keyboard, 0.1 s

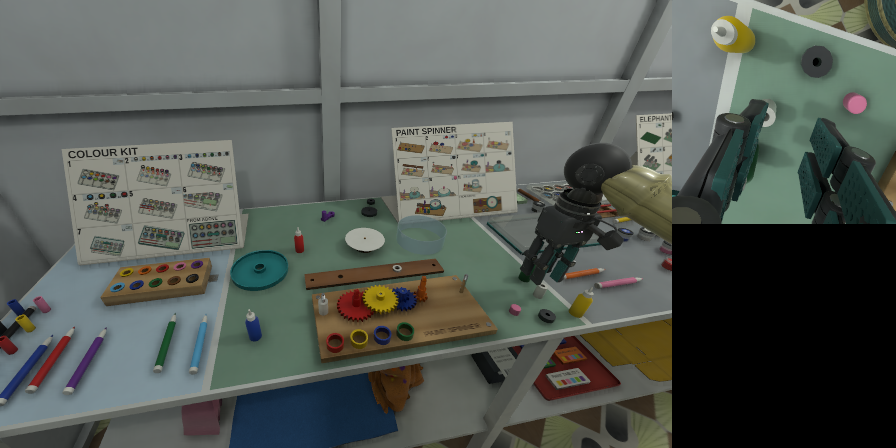R 445 424 474, -1 100 0, -98 -1 -18, 38. Base. Camera 1305, 0 54 84, 100 0 0

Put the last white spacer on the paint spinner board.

> d4 f4
